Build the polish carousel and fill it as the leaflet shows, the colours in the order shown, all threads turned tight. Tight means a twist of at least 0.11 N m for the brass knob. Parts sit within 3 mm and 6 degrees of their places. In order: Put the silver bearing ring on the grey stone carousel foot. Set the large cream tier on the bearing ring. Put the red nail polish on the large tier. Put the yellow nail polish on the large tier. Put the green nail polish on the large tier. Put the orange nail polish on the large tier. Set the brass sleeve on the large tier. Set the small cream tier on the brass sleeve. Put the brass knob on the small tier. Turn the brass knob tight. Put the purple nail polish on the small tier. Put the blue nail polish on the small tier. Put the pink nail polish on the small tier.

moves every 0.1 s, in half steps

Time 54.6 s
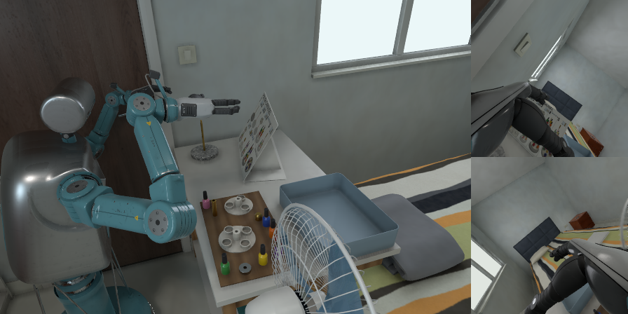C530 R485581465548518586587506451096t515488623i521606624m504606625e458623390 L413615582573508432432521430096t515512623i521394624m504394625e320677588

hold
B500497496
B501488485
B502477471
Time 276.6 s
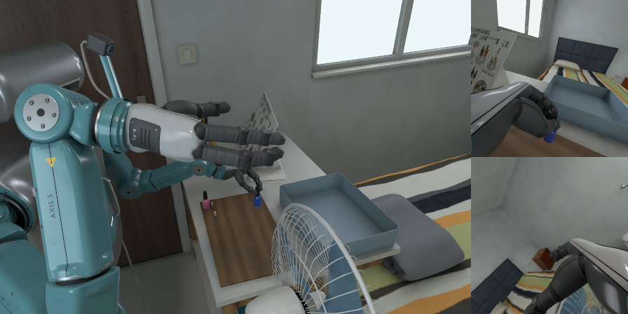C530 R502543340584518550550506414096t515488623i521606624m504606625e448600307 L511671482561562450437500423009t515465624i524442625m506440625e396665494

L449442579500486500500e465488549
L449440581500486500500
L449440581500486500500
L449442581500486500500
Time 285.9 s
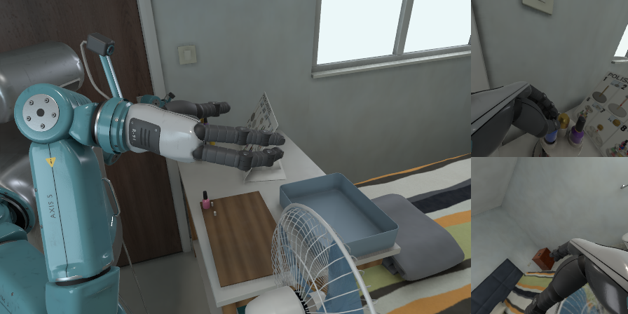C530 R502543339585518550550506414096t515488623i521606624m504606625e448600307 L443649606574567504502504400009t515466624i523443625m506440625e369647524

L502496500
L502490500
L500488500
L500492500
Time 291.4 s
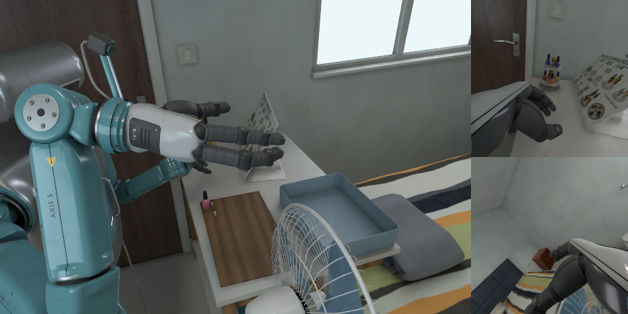C530 R502543339585518550550506414096t515488623i521606624m504606625e448600307 L464668513566565538550501413028t515475625i524432625m506432625e380669482

L495524442498492500500e503506458
L499514464
L500508482500498500500
L500504492
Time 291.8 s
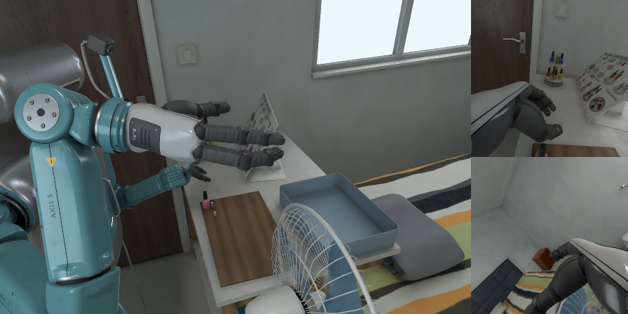C530 R502543340585518550550506414096t515488623i521606624m504606625e448600307 L464671506565565540552500415028t515475625i524432625m506432625e381670476

hold
L500502498
L500502500
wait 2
L498508494
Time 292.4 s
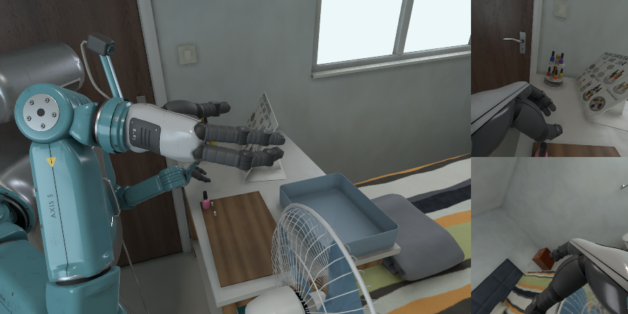C530 R502543340584518550550506414096t515488623i521606624m504606625e448600307 L464671505565565540552500415028t515475625i524432625m506432625e381670476

L498518488
L498534480
L496544474498500500500
L496542476
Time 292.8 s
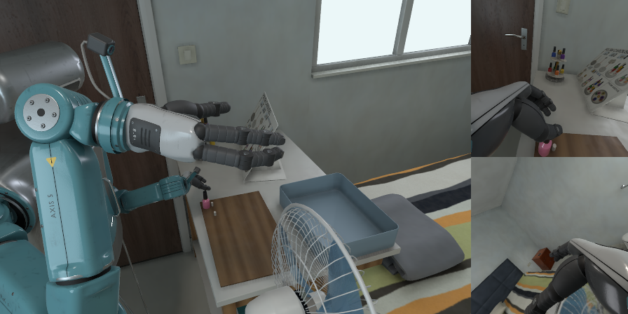C530 R502543340585518550550506414096t515488623i521606624m504606625e448600307 L463679501565565540552500415028t515475625i524432625m506432625e378670473

L496532484
L494526490
L494524492t500496500i500502500m500503500e490498504
L496520494t500493500i500504500m500505500
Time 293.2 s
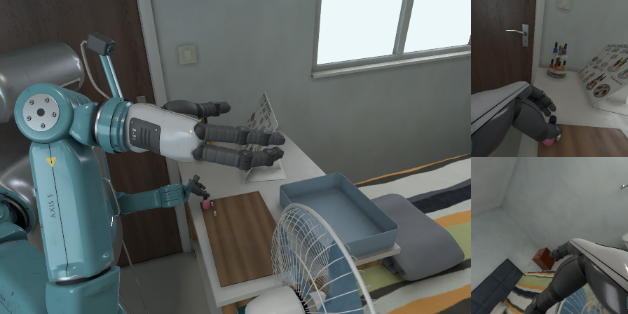C530 R502543340584518550550506414096t515488623i521606624m504606625e448600307 L462683499565565540552500415027t515474625i524433625m506432625e376670472

L496516498i500504500m500505500
L496510498t500495500i500504500m500505500
L498504500t500495500i500504500m500505500
Lt500495500i500504500m500505500
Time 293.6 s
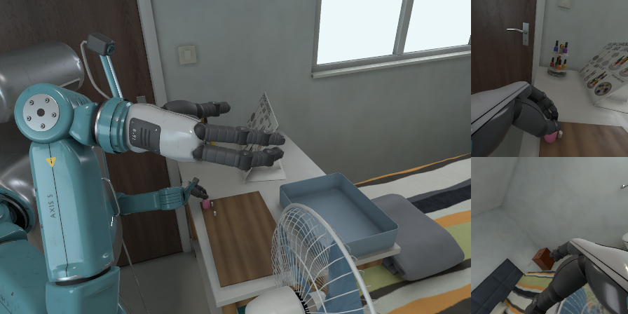C530 R502543340585518550550506414096t515488623i521606624m504606625e448600307 L462686498565565540552500415013t515466625i524438625m506439626e375669472

Lt500499500i500504500m500503500
Li500505500m500500499
Lt501493498i500501500m500503499
Lt501487496i499502499m500505498
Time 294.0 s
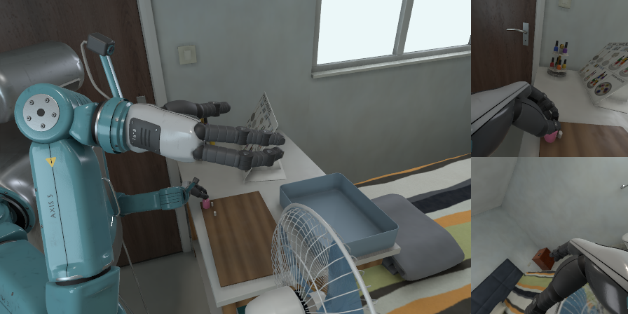C530 R502543340585518550550506414096t515488623i521606624m504606625e448600307 L462686498565565540552500415012t515467625i524441626m506440625e375669472

Lt501485495i499503498m500506498
Lt501487496i499505498
Li499506498m500507497
hold
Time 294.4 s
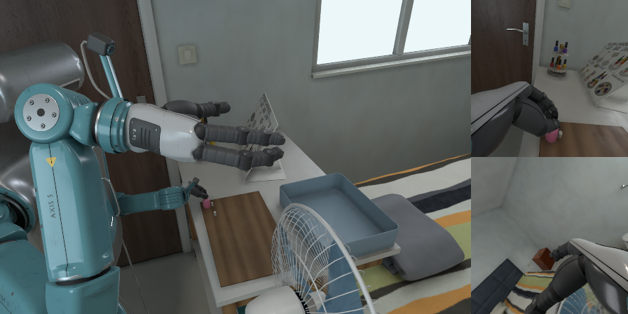C530 R502543340585518550550506414096t515488623i521606624m504606625e448600307 L462686499565565540552500415010t515464624i524440625m507440626e375669472

L500492500t501487496m499507497
L500480504
L504462520500498500500
L511446548500496500500i499506498
